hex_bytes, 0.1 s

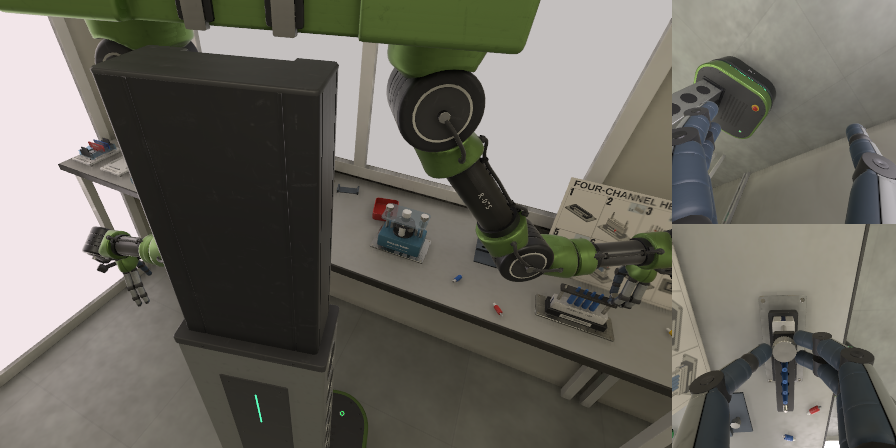R 750 692 598, 0 100 -1, -37 -1 -93, 22, tips 0 -21 146, 12 18 147, -12 19 147. L -589 898 774, 23 97 -8, -30 15 94, 126, tips 0 75 145, 12 -74 147, -12 -74 147. Base. Camera 1663, 2 63 78, 100 -4 0

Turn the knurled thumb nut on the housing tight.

8008008007FE80255BCAA80080080080081D800800800800800800800800800800000800800800800800800800800800800800800
